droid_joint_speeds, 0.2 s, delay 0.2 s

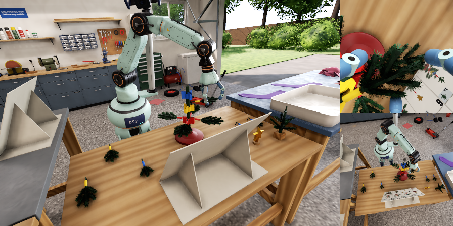R joints -34 26 84 -1 56 35, 448 333 238, 2 12 -99, 100 -2 2, 79, tips 0 -48 146, 41 23 146, -42 23 146. Torso joints 212. Base. Camera 1039 -180 537, -82 38 -43, 45 89 -8

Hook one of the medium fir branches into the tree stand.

[0.00, 0.00, 0.00, 0.00, -0.01, 0.00, 0.55, 0.000, 0.000, 0.000, 0.000, 0.000, 0.000, 0.000, 0.000, 0.000, 0.000, 0.000, 0.000, 0.00]
